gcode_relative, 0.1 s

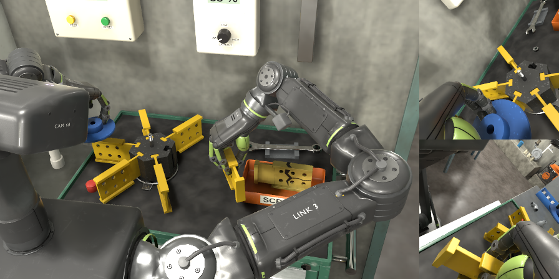R 399 -222 1110, 1 0 -100, -34 94 -1, 0, tips 14 37 124, 23 51 126, 5 53 125, -11 43 55, -22 42 51. L 487 132 1138, 0 0 -100, -83 56 0, 39, tips 15 -20 124, 24 -74 125, 6 -74 125, -10 -43 56, -22 -42 51. Base. Camera -324 -349 1762, 77 18 -62, 18 -98 -6

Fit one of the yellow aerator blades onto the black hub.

T1 G91 G1 X3.7 Y3.9 Z1.1 A-0.1 B0.2 C-4.2 S0.0
T2 G91 G1 X0.0 Y0.0 Z0.0 A0.0 B0.0 C0.0 S24.0
